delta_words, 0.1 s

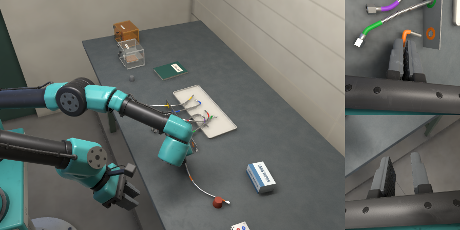R -83 753 463, 69 71 -10, -3 -10 -99, 26. L 68 917 775, 19 74 65, 91 -38 16, 4. Camera 953, 3 69 73, 100 -4 0

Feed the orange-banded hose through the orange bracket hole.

R right 0 L right 4 away 4 tipnear 1 tipright 1 close 4
